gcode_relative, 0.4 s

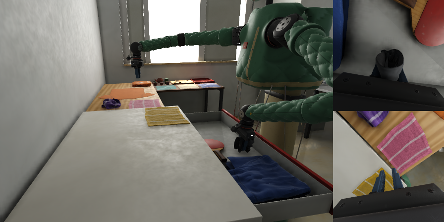R 830 -362 1055, -1 0 -100, -46 -89 1, 20. L 283 256 734, 0 -13 -99, 7 -99 13, 28. Base. Camera 841 1187 1285, -14 -94 -32, -99 15 -2

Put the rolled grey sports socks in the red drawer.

T2 G91 G1 X-1.2 Y1.0 Z-9.4 A0.7 B0.0 C0.1 S26.7
